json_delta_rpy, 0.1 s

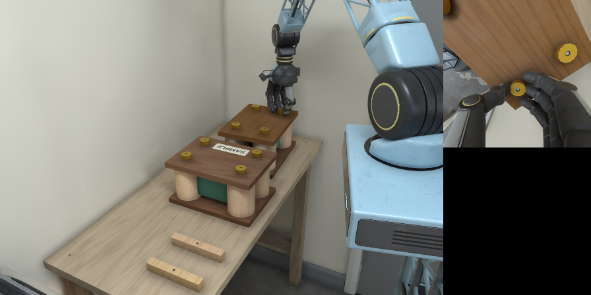R 372 -644 174, -1 1 -100, 57 -82 -2, 25, tips 0 -24 176, 30 20 177, 0 25 178, -30 18 177. Base. Camera 245 782 754, 22 -86 -47, -97 -24 -3

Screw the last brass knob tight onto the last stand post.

{"arm": {"rotation": {"roll": -0.2, "pitch": 0.0, "yaw": -11.2}, "grip": 0.07, "thumb": {"thumb_x": 0.0, "thumb_y": 2.1, "thumb_z": -0.7}}}
